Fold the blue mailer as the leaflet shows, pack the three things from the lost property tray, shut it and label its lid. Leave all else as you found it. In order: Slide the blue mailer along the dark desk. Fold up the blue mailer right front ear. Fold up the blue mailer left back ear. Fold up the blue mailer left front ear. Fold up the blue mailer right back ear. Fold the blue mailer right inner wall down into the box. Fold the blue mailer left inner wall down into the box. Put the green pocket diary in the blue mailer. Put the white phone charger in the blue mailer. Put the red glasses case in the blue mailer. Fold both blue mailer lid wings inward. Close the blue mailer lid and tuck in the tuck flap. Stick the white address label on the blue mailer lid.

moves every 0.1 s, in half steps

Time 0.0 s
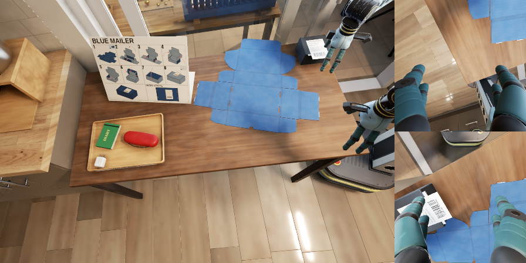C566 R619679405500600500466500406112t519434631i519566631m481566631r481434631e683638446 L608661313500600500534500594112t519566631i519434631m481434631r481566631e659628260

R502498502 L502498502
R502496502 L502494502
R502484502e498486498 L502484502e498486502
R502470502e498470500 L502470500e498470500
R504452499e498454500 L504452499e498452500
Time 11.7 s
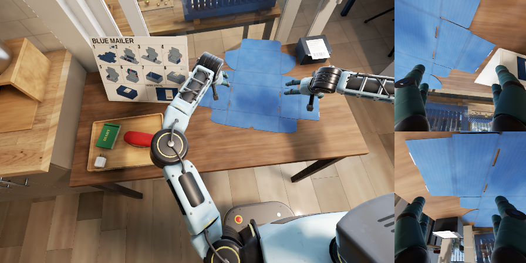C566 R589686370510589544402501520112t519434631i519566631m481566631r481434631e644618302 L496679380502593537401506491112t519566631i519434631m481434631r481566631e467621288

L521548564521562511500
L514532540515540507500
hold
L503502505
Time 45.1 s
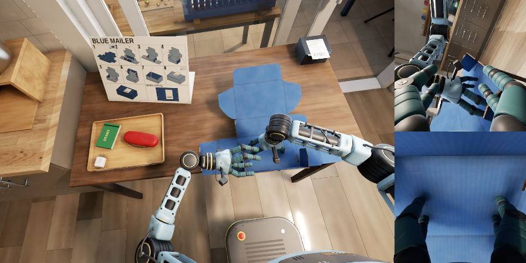C566 R547707314500600500400500492112t518434631i519566631m481566631r481434631e617658284 L528677295599516500486592463074t518545631i519455631m481455631r481542631e448674223

Rt501502501 L499506523494496500500r500508499
L502496482506500500500r500508499
L504492449519502500500r500508499
L506494430523504499500r500508499
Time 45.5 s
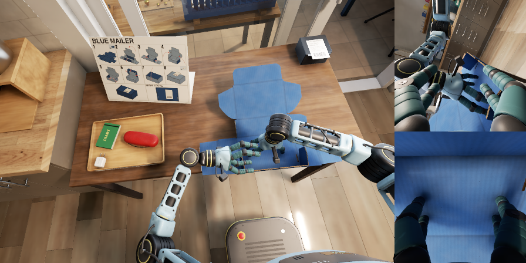C566 R547707315500600500400500492112t519434631i519566631m481566631r481434631e617657284 L528676295599516501486592463074t518545631i519455631m481455631r481544631e447674223

L508500425527506501500
Ri500497502 L509504423527506501500
L508508425525506500500r500507499
L505508428521506501500e477472444
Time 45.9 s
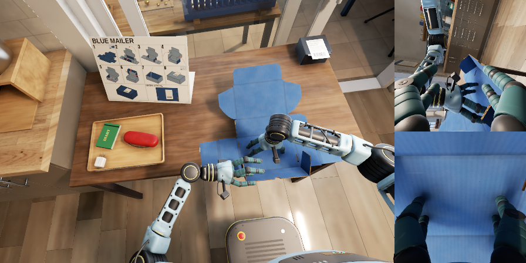C566 R547707315500600500400500492112t519434631i519566631m481566631r481434631e617658284 L529676282599516501485596478074t518545631i519455631m481455631r481549631e443671212

Rt500502500i500497501 L496506435516506501500r500503500e477466450
Rm500497502 L484502448511504499500r500497501e477460454
L464500463506502500500r500495501
Ri500496501 L442498478r500495501
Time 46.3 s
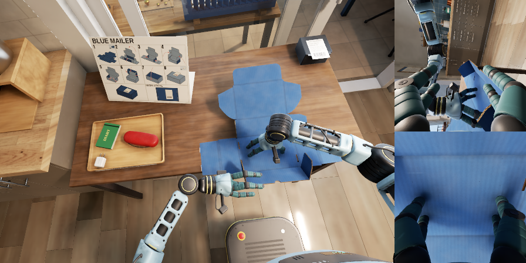C566 R547707314500600500400500492112t519434631i519566631m481566631r481434631e617658284 L526677273599516501484598486074t518545631i519455631m481455631r481549631e439665203

Rt500501501 L442498489r500496500e492478472
Ri500496501 L461498496500502500500
L484500499
Rm500497501
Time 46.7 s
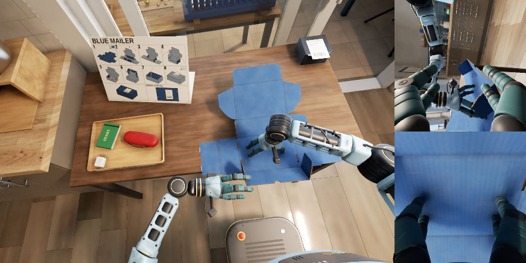C566 R547707314500600500400500492112t519434631i519566631m481566632r481434631e618658284 L519677271599516500484598486074t518545631i519455631m481455631r481546631e438662200

Ri500497501
hold
R505508497t500507500i500492500m500492500r500508501 L497496503501500504500t500506500i500494500m500494500r500505500
R515476499t500512500i500487500m500488500r500513500 L476484528501500523500t500518500i500482500m500482500r500517500
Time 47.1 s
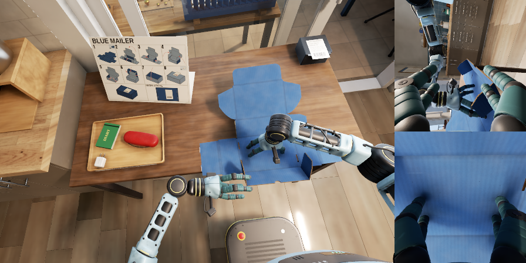C566 R548707314500600500400500492112t519436631i519564631m481565631r481435631e618658284 L518677272598518500482598486080t518548631i519452631m481452631r481547631e438662200

R533444503499500504500t500513500m500488500 L454470554503500547500t500518501i500481501m500480500r500519501
R566426510501502511500t500512500i500488500m500488500r500511500 L449474576506500565500i500484500r500516500
R602430515501502522500t500510500i500490500m500490500r500511500 L461490586505500573500t500506499
R638446523500504532500t500505500i500495500m500491500r500504500e652498469 L477510594504498575500t500503499
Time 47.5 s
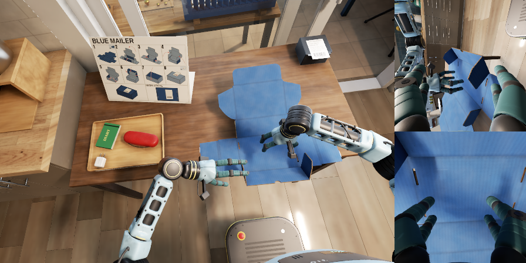C566 R559696316492600500401492492082t519452631i519549631m481550631r481450631e628656284 L510675285586551500449585489112t518565631i519434631m481434631r481566631e436656211

R656460531499506540500t500504500i500495500m500496500r500504500e668500446 L492522601506498576500
R654472539500506544500t500501500i500499500m500501500r500499500 L506530597506498576500
R642482541501506549500t500511500i500484500m500487500r500515500 L519534589508498577500
R626488546500506557500t500501500i500498500m500498500r500503500 L537538573507498580500
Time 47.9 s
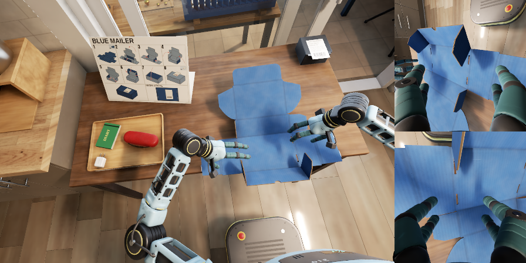C566 R583691323465594501406466496068t519458631i519542631m481544632r481456632e655656274 L510681301556583502418556491112t518566631i519434631m481434631r481566631e444661233

R613494548501508566500t500507500i500489500m500489500r500510500 L554542560506500582500
R604496554502510575500t500496500i500505500m500504499r500496499 L565548545507500580500
R597498558502512581500 L564560534507500572500
R583500560503514579500 L552580522508500559500
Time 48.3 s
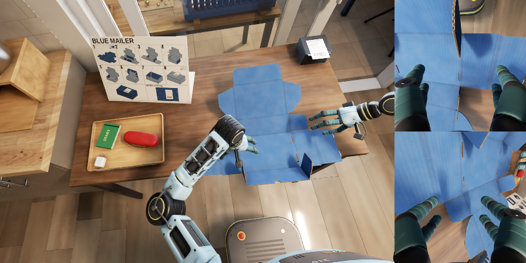C566 R600690333429570504430429500071t519456631i519543632m481544631r481456631e668659261 L519690309514599505401515491112t518566631i519434631m481434631r481566631e457659253

R567502558502512575500t500498500 L536594512507500542500
R540508556502510564500 L520576503504500525500
R515514556503508554500
R487524557502508545500
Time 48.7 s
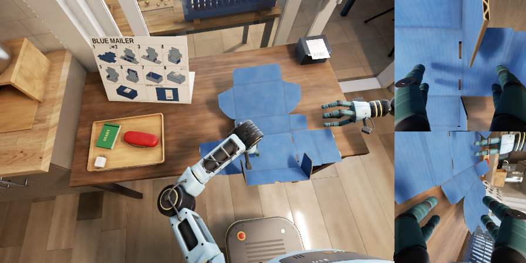C566 R607691343408539509461408502074t519455631i519545631m481545631r481455631e664666261 L522702310499600507400500491112t518566631i519434631m481434631r481566631e465662258

R468530559502506539500
R459534554500506532500
R457532547500504525500
R467520529
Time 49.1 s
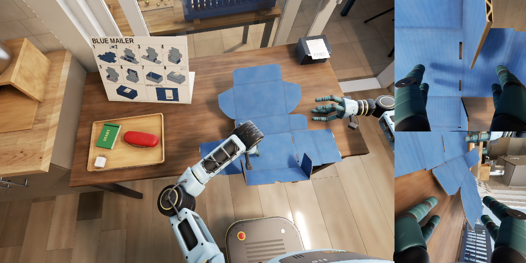C566 R601696353403520512480402503074t519455631i519545631m481545631r481455631e651670269 L522702310499600507400500491112t518566631i519434631m481434631r481566631e465662258

R479508512500500506500 L499500497
hold
hold
hold
hold
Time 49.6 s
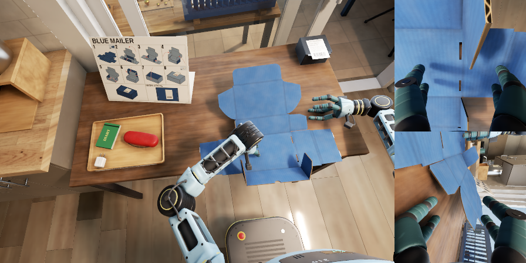C566 R600697354403519512481402503074t519455631i519545631m481545631r481455631e647670272 L522702310499600507400500492112t518566631i519434631m481434631r481566631e465662258

hold
hold
R497498495 L497498497
hold
hold
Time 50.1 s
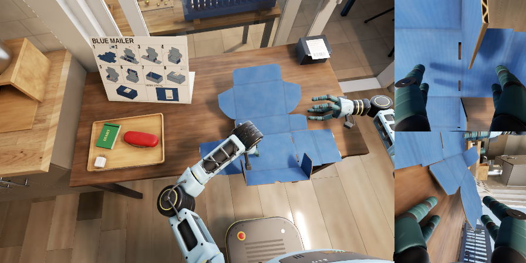C566 R599697353403519512481402503074t519455631i519545631m481545631r481455631e647670272 L521702310499600507400500492112t518566631i519434631m481434631r481566631e465662258

hold
R499498496
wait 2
R477496494 L499514497
R456496492 L497528497
R446496486e504514487 L497534497
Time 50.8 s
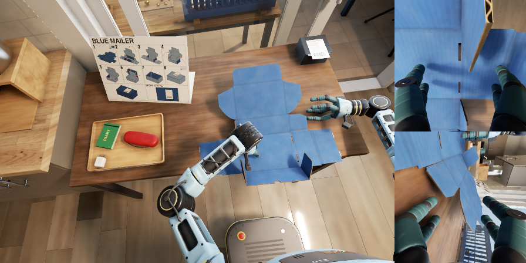C566 R596696353403519512481402503074t519455631i519545631m481545631r481455631e647671271 L521704310499600507400500492112t518566631i519434631m481434631r481566631e465663257

R452492480502500501500 L499528497
R470474471509500499500 L499520497
R485456463517502499500 L501516498
R487446456524502498500 Li500501500
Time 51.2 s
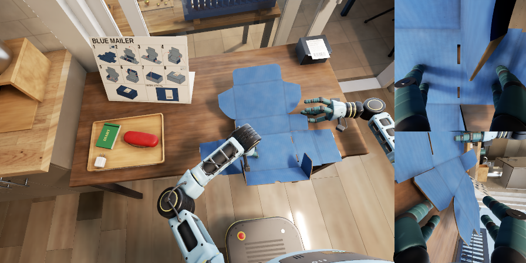C566 R590693349403519513480402499074t519454631i519545631m481545631r481455631e652674266 L521707310500600507400500491112t518567630i519433631m481434631r481566631e464664256

R484446448528502497500 Lt501499501
R475452443532502498500 L499514497i500502500
R468460443535502501500 Lt501498501
R460466451535504501500 Lt501497501
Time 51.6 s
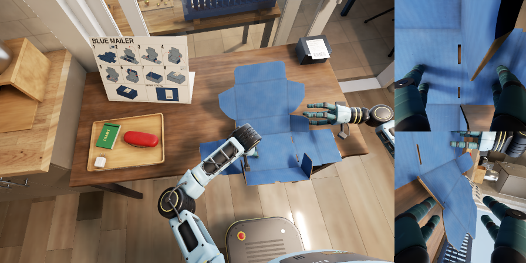C566 R587685340403518519478404481075t518454631i519545631m481545631r481455631e660676256 L521707310500600506400500492112t518568630i519433630m481434631r481567631e465664257

R451472463531504502500e514510471 Li500502501
R445478475523506499500 Lr500499500
R439488486514506496500 Lt501497502
R435498497506508494500 Lt501496502
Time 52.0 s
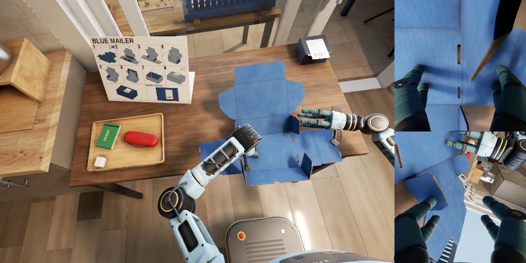C566 R578681336404516525477408468075t519454631i519545631m481545631r481455631e662677253 L521707310499600506400500492112t519567630i519433630m481434631r481566631e465664257

R433504505500508494500 Li500503502m500500499
R432514513494510492500t500502499
R435524518491510491500
R445534520487510489500 Lt500496502i500504502
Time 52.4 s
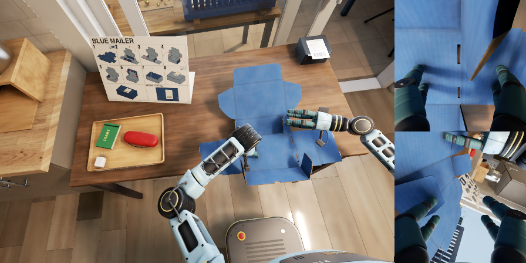C566 R567683337407520529471409471073t519455630i519545631m481545631r481455631e658677256 L521707310499600506400500492112t519567631i519433631m481434630r481566631e465664257

R455538521486508491500 Lm500500501
R468534519486506491500t500500501
R480526515t500499501 Lt501495502
R504498501502500501500
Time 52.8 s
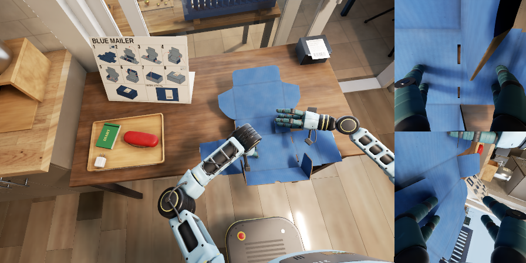C566 R561689341409527531466409479073t519456631i519545631m481545631r481455631e654677261 L521707310499600506400500491112t518567631i519433631m481434631r481566631e465664257

R527472484511496506500 Lt501495501i500505502
R549456472516492510500t500499500e538496468
R565454471515490511500t500498500e541496465
R577470479503488511500e535494472
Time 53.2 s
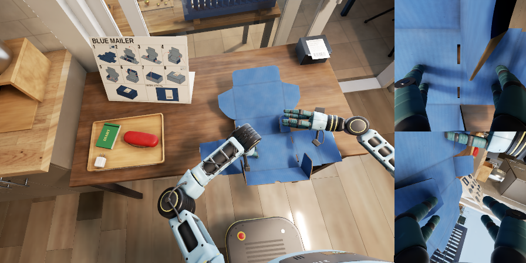C566 R568684338407521529470409471074t519455631i519545631m481545631r481455631e659677256 L521707310500600506400500492112t519567631i519433631m481434631r481566631e465664257

R585486493492486512500e523494482 Li500506502m500501500
R577496515486488510500
R561498537490492509500t500501500 Lt500495502
R530492567506496515500 Li500506502
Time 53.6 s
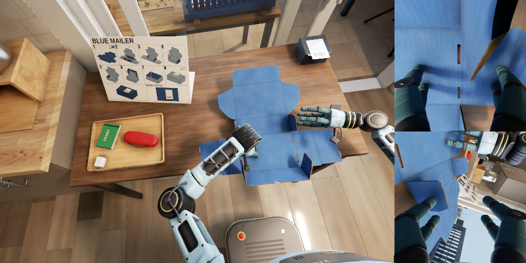C566 R581682339404517522478406474075t519454631i519545631m481545631r481455631e661676255 L521707310500600506400500492112t519567630i519433631m481434631r481566631e465664257

R501490587519500519500
R470488576520502515500
R450494549514502509500 Lt501494502i500506502
R446496516 Lt501494503i500507503
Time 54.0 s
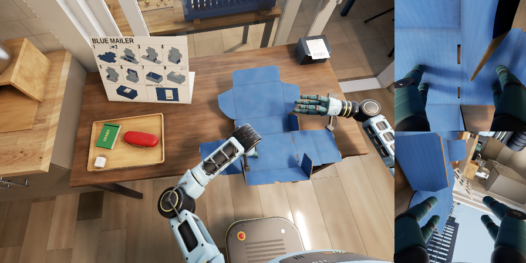C566 R579680351403506523486407466074t519455631i519545631m481545631r481455631e649678264 L521707310500600506400500492112t519567630i519433631m481434631r481566631e465664257

R452498492504502501500
R468496477506502500500
R482496465511500499500e516512476 Lt500493503
R494490454518500502500e526514467
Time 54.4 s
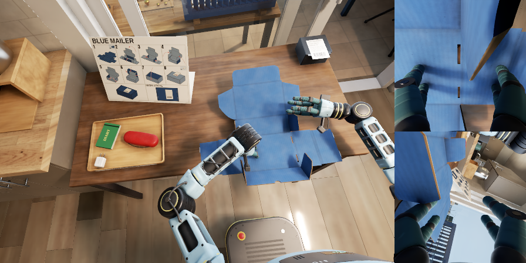C566 R573679349403505524486408462074t518455631i519545631m481545631r481455631e649680263 L521707310499600506400500492112t519567631i519433631m481434631r481566631e465664257

R499486445525498502500
R503486435531498502500 Li500508503
R505490428533498503500t501497499
R505494423537498502500 Lt501493502
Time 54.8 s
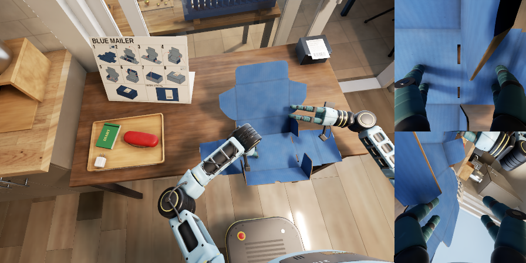C566 R573676339403500524487416447071t518458631i519545631m481546631r481455631e654683255 L521707310499600506400500491112t518566631i519433631m481434631r481566631e465664257

R506500420539496503500t501495499
R507510416541496503500e519528430
R507518416539496503500t501494500
R503522427533498503500t501494500
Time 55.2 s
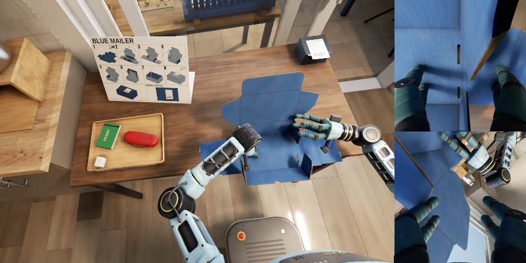C566 R574676325403494521489431428072t518457631i519545631m481546631r481455631e657687243 L521707310499600506400500492112t519566631i519433631m481434631r481566631e465664257

R499524445525498502500t501493500 Li500509503
R498522463516498501500
R498518476510498501500
R498514487 L499508497504500501500
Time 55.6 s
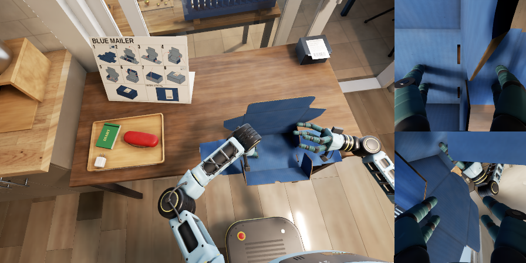C566 R574679317402490520489441420075t519454631i519545631m481546631r481455631e657690236 L521707310499600506400500492112t519566631i519433631m481434631r481566631e465664257

L499500496506500500500i500509503
Rt501496499 L499494496508500501500
L501490496508500501500i500509503
L501490498508500501500
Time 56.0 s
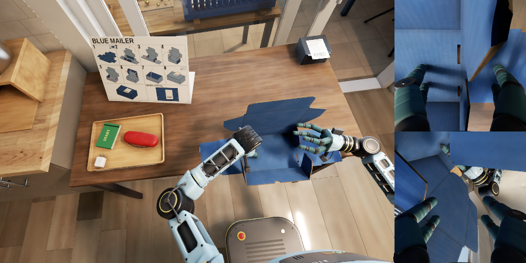C566 R574679317402490519490443418075t518454631i519545631m481546631r481455631e657690236 L521706310499600510400500492108t519562633i519438632m481434631r481566631e464664256

Li500504501
Lt499503499i500498499
Lt499505498i500494498
Rt502496499 Lt499506498i500493498
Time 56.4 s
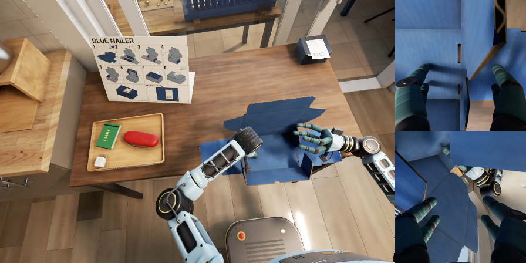C566 R574679317402490519490443418075t518454631i519545631m481546631r481455631e657690236 L521705310499599512400500492107t519562632i519439633m481434631r481566631e463664256

hold
Lm500501500r500498500
Lm500513504r500486504
Rt502496500 Lm500515504r500485504
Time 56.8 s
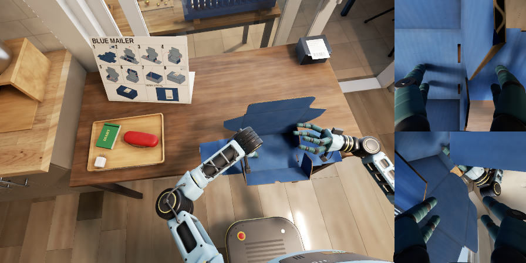C566 R574679317402490519490443418075t518454631i519545631m481546631r481455631e657690236 L521705310499599512400500492112t518566631i519435632m481436632r481563632e463664256

Lm500515504r500485504
Lm500516503r500484503
Lm500516502r500484502
Lm500516501r500484501
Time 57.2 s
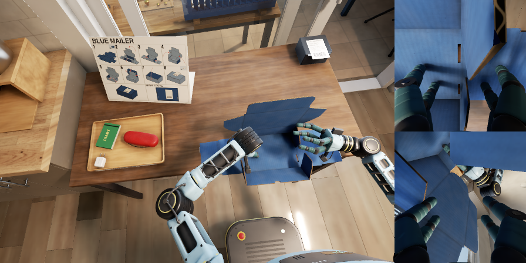C566 R574679317402490519490443418075t518454631i519545631m481546631r481455631e657690236 L521705310499599512400500492112t518566631i519435632m481455636r481544636e463664256

Rt503497499 Lm500516500r500484500
Lm500516500r500484500
Lm500515499r500485499
Lm500515498r500485498
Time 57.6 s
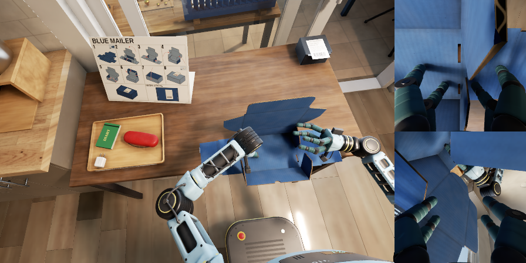C566 R574679317402490519490443418074t519455631i519545631m481546631r481455631e657690236 L521705310499599512400500492112t518566631i519435632m481473637r481526636e463664256

Rt502496500 Lm500515497r500485497
Lm500515496r500485496
Rt501496500 Lm500515496r500487496
Lm500504498r500504499
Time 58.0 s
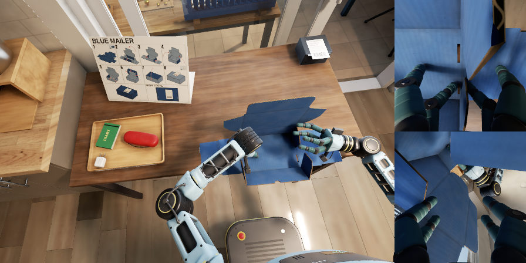C566 R574679317402490519490443418074t519454631i519545631m481546631r481455631e657690236 L521705310499599512400500492112t518566631i519435632m481490633r481515634e463664256

Lm500509496r500505499
Lr500490496
Lm500507496r500486495
Lm500505496r500486495
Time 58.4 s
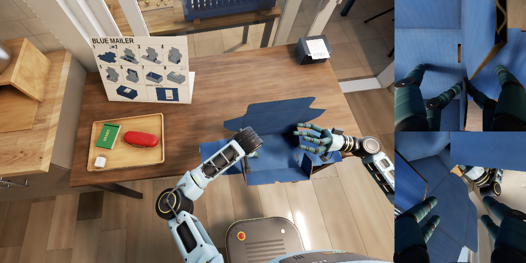C566 R574679317402490519490443418074t519455631i519545631m481546631r481455631e657690236 L521705310499599512400500492112t518566631i519435632m481497630r481513633e463664256

Lm500504497r500486495
Lm500506496r500486495
Rt501496499 Lr500487495
Lm500507496
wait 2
R499510497 L500504500
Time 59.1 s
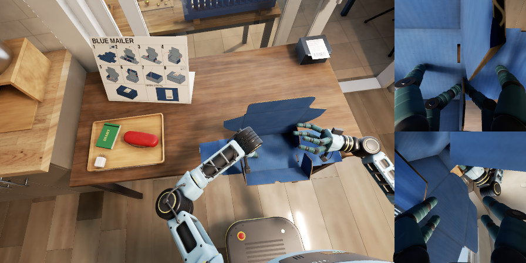C566 R574679317402490519489443418074t518455631i519545631m481546631r481455631e657690236 L521705310499599512400500492112t518566631i519435632m481497629r481511632e463664256

R498510499 L500510500
R496506501 L500516500
R494502500 L499520502
R494494500 L497524501500500500500
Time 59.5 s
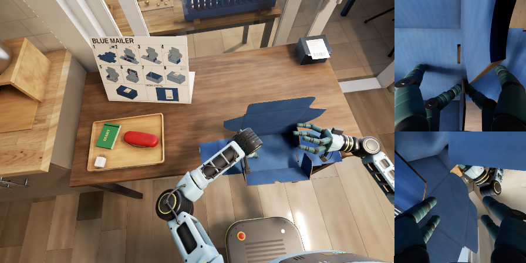C566 R574679317402491519489443419076t519453631i519545631m481546631r481455631e657690236 L521706310499599513400500492112t518566631i519434631m481497628r481511632e463664256

R494486500 L497526501
R497480501t501498500
R506474506t500501500
R525478513t499503500
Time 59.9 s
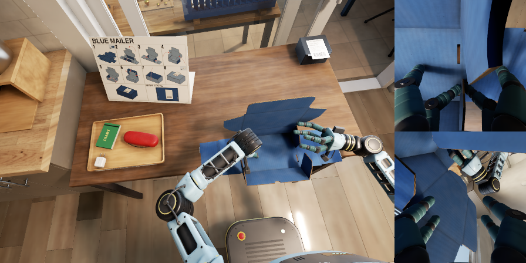C566 R574675317402490519490441420078t520451630i519545631m481546631r481455631e658690237 L521706310499599513400500492112t518567631i519434631m481497628r481511632e463664255

R545484517e518484504
R566492516496500501500e527480496
R582494508490500499500e535474489
R581494491472494495500e549462485
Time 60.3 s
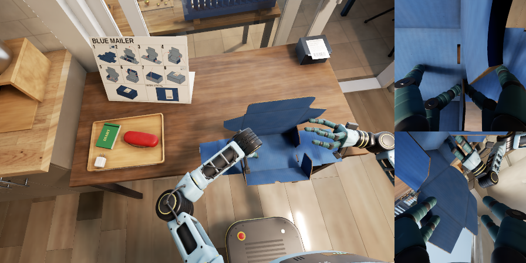C566 R586674319402491520490439422075t519454630i519545631m481546631r481455631e662687236 L521706310499599513400500492112t518567631i519434631m481497628r481511632e463664255

R570490475450488492500e562444485
R552490458427480486500e571424494
R538490449411474483500e568412504 L497524501
R517494442409474482500
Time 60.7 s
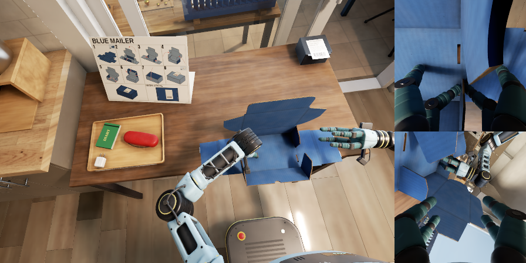C566 R595672311401505509491412452075t519454630i519545631m481546631r481455631e673675235 L521706310499599513400500492112t518567631i519434631m481497628r481511632e463664255

R498498436415474482500
R477508418423478483500
R462516399429480485500e523464480
R454522385439482488500
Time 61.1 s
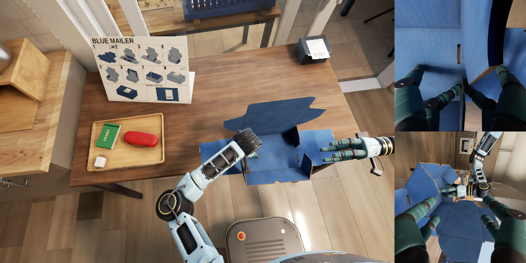C566 R591674296401515492486401494075t519454630i519545631m481546631r481455631e679665234 L521706310499599513400500492112t518567631i519434631m481497628r481511632e463664255

R450522386449484489500e515484467
R450518409465488492500e505500472
R453512438480492496500
R449508470490496499500
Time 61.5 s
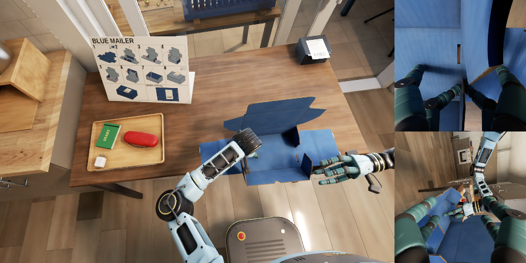C566 R583677282403516483482402512075t519454630i519545631m481546631r481455631e681664229 L521706310499599513400500492112t518567631i519434631m481497628r481511632e463664255

R446504492
R455502514496500501500
R470502528494502498500
R485500539490502499500
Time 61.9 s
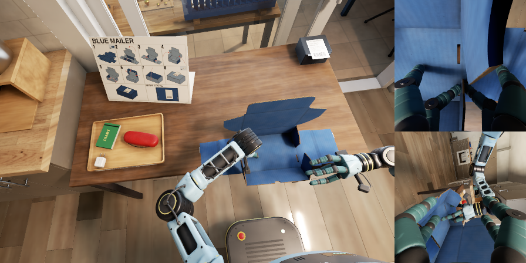C566 R576677283403516483481403515075t519454630i519545631m481546631r481455631e677669233 L521706310499599513400500492112t518567631i519434631m481497628r481511632e463664255

R491498546488502498500
R494496551484504497500
R494498555482504496500t500501501r500496500
R494500557480504497500r500495500
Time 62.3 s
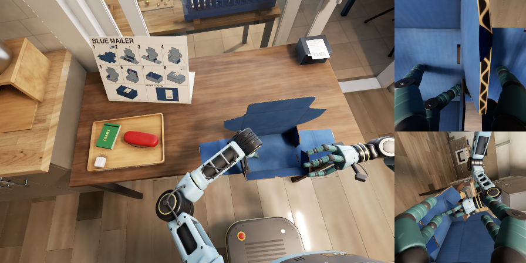C566 R576676291403516483480405525075t519454631i519545631m481546631r481459631e674672239 L521706310499599513400500492112t518567631i519434631m481497628r481511632e463664255

R493502559480504497500r500494500
R492506563478506497500r500492500
R494510563478506497500r500492500
R492514556482504496500r500492499
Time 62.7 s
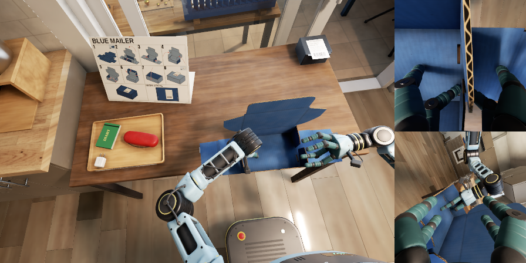C566 R575676301403515483479409537074t519455631i519545631m481546631r481457632e669674246 L521706310499599513400500492112t518567631i519433631m481497628r481511632e463664255

R492518544490504499500r500492499
R492518531r500492499
R492516523498502499500r500492499
L497518501496500501500
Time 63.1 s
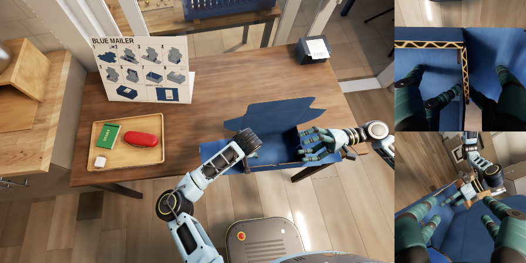C566 R573678306403516483479411540074t519455631i519545631m481546631r481457632e665676250 L521706310499599513400500492112t518567631i519433631m481497628r481511632e463664255

L499514502494500500500
Rr500490499 L499508504490500499500
Rr500489498 L499504504485500499500
L499502504480500497500
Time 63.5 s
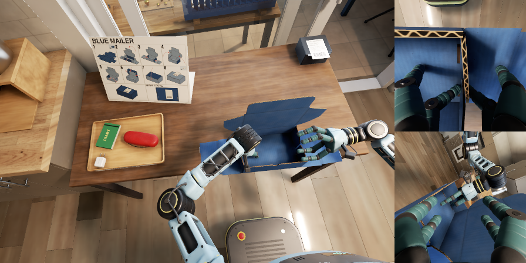C566 R573678306403516484478411541074t519455631i519545631m481546631r481457631e665676250 L521706310499600507400500491112t518566631i519434631m481497628r481511632e464664257

Rr500488498 L499500504475500498500
Rr500487498 L499500504473500497500
L499500504473500497500
Rr500486498 L499500502480500497500
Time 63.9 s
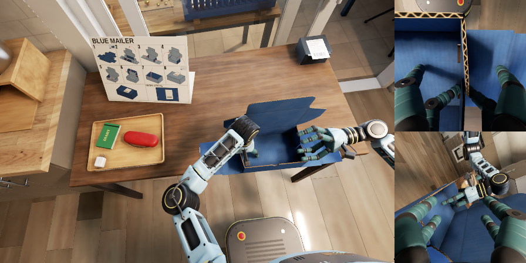C566 R573678306403516484478411541074t519455631i519545631m481546631r481457631e665676250 L521705310501600493400500491112t518566631i519434631m481496628r481510631e468663260

hold
Rr500485498
hold
Rr500484497
